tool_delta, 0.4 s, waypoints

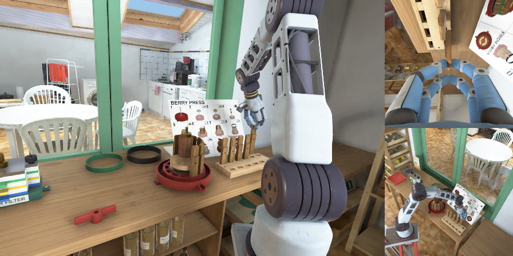R 324 249 998, 36 91 22, -52 0 85, 4, tips 19 -9 146, 18 11 146, -18 5 146, -18 -5 146. Camera 437, 2 28 96, 100 -7 0

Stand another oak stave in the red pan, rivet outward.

R559520464520500544496t500513494i500481491m500484492r500516492
